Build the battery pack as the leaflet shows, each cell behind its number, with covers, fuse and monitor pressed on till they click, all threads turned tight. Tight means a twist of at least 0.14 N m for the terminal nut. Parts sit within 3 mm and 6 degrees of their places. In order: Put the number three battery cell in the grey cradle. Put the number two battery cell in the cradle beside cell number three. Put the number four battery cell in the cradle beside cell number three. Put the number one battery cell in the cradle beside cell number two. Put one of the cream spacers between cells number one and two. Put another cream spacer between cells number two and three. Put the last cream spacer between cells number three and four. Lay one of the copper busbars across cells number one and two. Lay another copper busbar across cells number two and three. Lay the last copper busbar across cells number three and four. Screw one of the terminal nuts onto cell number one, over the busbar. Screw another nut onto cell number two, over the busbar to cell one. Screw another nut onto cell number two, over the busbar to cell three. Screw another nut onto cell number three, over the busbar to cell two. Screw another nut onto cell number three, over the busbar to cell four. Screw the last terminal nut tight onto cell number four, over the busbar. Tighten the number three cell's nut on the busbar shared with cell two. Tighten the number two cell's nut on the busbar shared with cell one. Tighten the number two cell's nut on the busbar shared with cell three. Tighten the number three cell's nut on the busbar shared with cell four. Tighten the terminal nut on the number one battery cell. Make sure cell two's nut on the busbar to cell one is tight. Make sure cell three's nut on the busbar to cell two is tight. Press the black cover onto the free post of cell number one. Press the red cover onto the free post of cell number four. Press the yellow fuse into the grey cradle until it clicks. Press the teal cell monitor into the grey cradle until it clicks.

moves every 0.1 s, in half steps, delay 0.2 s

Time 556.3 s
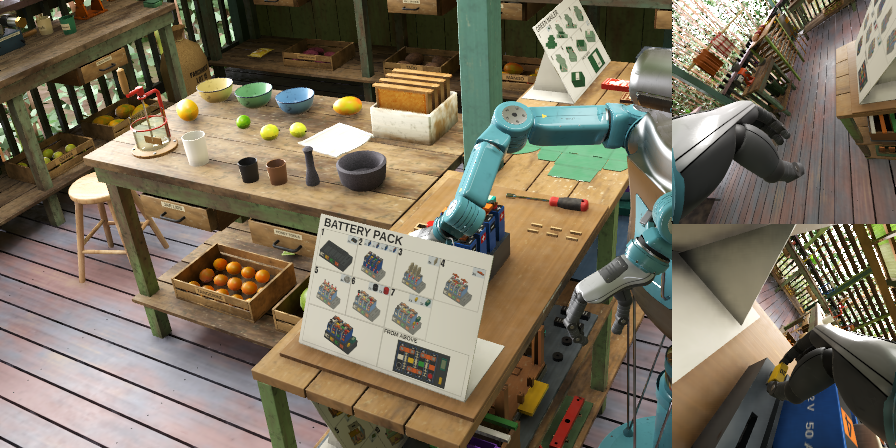C531 R518770640500598519416490553016t515526624i515569625m506544563e576703676 L578711499500600500599500513043t515482625i521424626m505424626e668690486

R501506512477500502500
R500504509484500501500
hold
hold
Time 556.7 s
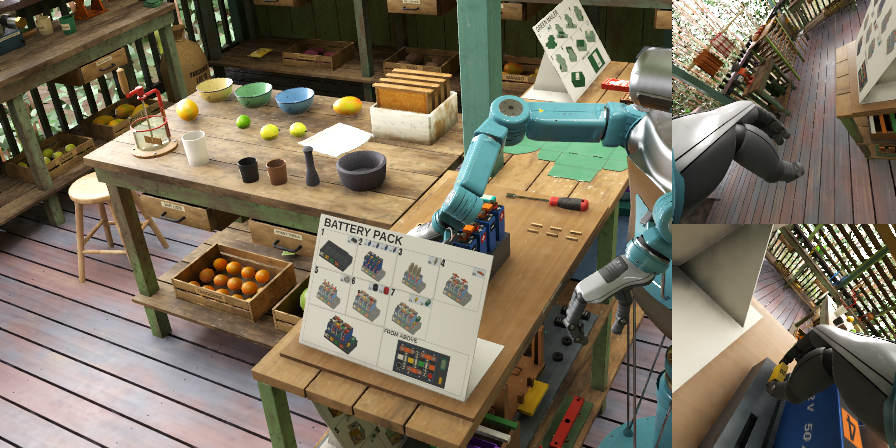C531 R517771641499600503417498555016t515526624i515569625m506544563e577703686 L578711499500600500599500513043t515482625i521424626m505424626e668690486

hold
hold
Rt501504499i500497499
Rt499500500i500500501
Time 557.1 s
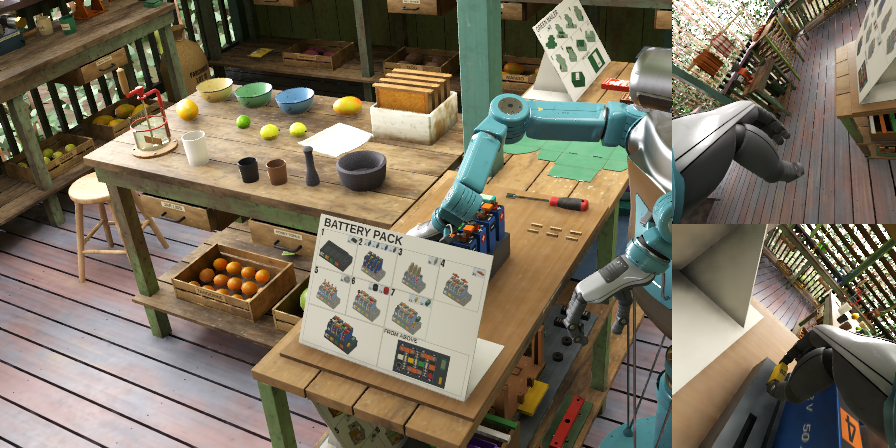C531 R517771641499600500417499555016t515526624i515569625m506544563e577703687 L578711499500600500599500513043t515482625i521424626m505424626e668690486

Rt500499500i500501500
Rt500498500i500502500
Rt500498500i500502500
Rt500497500i500503500
R500500500t500495500i500504500m500499504
